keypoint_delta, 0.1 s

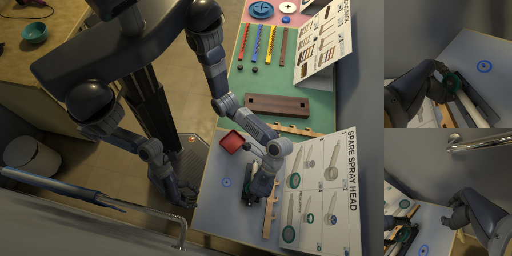R -56 849 147, 75 65 -14, -18 0 -98, 17, tips 15 24 124, 15 70 126, 6 43 74, -10 40 67, -22 39 59. L 171 953 198, 1 100 1, 47 -1 88, 52, tips 14 -14 124, 24 -81 125, 7 -81 125, -10 -40 61, -21 -39 55. Base. Camera 1009, -7 89 45, 100 8 0

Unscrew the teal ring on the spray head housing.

R500500500t500500500i500500499m500500500r500500500l501500500 L499500500467500493533498505t502482497i499509499m500509498r500499497l500499498 B500500500
